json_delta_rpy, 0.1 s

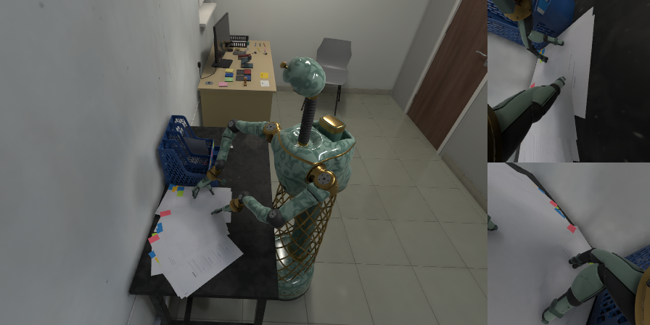R 407 -294 16, 4 8 -100, 98 -20 2, 81, tips 13 -11 103, 18 89 104, 4 90 106. L 368 -81 15, 18 27 -95, -50 86 14, 24, tips 46 -87 62, 22 -118 85, 3 -129 85. Camera 696 653 1102, -37 -66 -66, -88 47 2

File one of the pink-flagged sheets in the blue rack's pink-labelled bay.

{"right": {"position": {"x": -0.9, "y": -0.1, "z": -1.6}}, "left": {"position": {"x": 0.6, "y": -0.4, "z": -3.4}, "grip": 0.28, "index": {"index_x": 0.0, "index_y": -3.0, "index_z": -3.0}}}
